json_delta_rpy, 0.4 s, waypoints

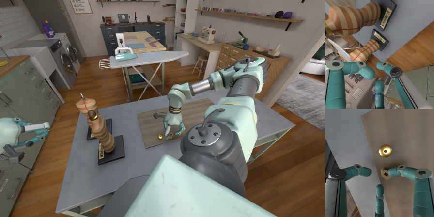R 236 -432 45, -2 24 -97, 6 -97 -24, 42, tips 0 -29 133, 25 15 132, -25 15 133. L 562 -74 243, 24 -59 -77, -29 71 -64, 9, tips 0 0 147, 17 -9 108, -16 -10 108. Base. Head -59 42. Camera 68 -74 594, 38 -63 -67, -85 -52 0

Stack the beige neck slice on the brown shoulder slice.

{"right": {"position": {"x": 0.9, "y": -1.2, "z": -33.1}, "rotation": {"roll": 0.0, "pitch": 0.1, "yaw": -1.2}, "thumb": {"thumb_x": 0.0, "thumb_y": 0.6, "thumb_z": -0.8}, "index": {"index_x": 0.3, "index_y": 0.1, "index_z": 0.5}, "middle": {"middle_x": -0.4, "middle_y": 0.0, "middle_z": 0.5}}, "left": {"position": {"x": -0.2, "y": -0.3, "z": 0.1}, "rotation": {"roll": -0.1, "pitch": 0.1, "yaw": 0.0}, "thumb": {"thumb_x": 0.0, "thumb_y": 0.2, "thumb_z": 0.1}, "index": {"index_x": -0.1, "index_y": -0.3, "index_z": -0.3}, "middle": {"middle_x": 0.0, "middle_y": 0.0, "middle_z": 0.5}}, "base": {"forward": -0.1, "left": -0.1, "turn_left": 0.0}}
